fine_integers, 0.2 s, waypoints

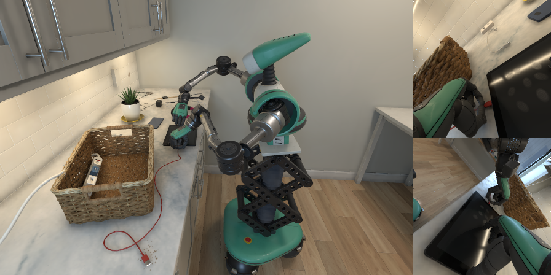R 500 -41 933, 16 5 -99, -6 100 4, 66, tips 15 -10 123, 16 98 126, 6 44 74, -10 40 66, -21 39 60. L 483 165 912, 5 10 -99, -96 -26 -8, 0, tips 14 -39 107, 20 -50 108, 7 -44 67, -10 -42 60, -22 -40 54. Base. Camera 273 1122 1494, 6 -88 -47, -100 -8 1
49992,-4093,93324,-777,29797,652,6621,1508,-1043,12264,1584,9798,12583,621,4359,7437,-982,3972,6607,-2129,3915,5973,48289,16534,91248,-24085,18347,313,0,1397,-3923,10679,1960,-4985,10825,680,-4406,6665,-981,-4178,5950,-2154,-4014,5370,0,0,0

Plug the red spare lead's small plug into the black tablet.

49925,-4257,93285,-827,29945,831,5881,1879,-615,12334,1652,9375,12671,622,4359,7447,-984,3974,6586,-2112,3922,5980,48440,16803,91107,-24106,18330,358,0,1897,-5123,9879,2160,-3885,9925,680,-4406,6865,-981,-4078,6051,-2154,-4014,5470,-7,-62,2
